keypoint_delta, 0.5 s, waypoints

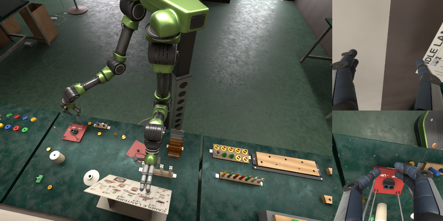R -658 1071 721, 0 100 -1, 100 0 7, 30, tips 0 -24 146, 12 23 146, -12 23 146. L -59 766 147, -11 14 -98, 2 99 14, 126, tips 0 75 145, 12 -74 147, -12 -74 147. Base. Camera 1176, 2 81 58, 100 -3 0

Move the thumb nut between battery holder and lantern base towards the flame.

R585559476506499505498499496t500500500i500500500m500500500 L500500500
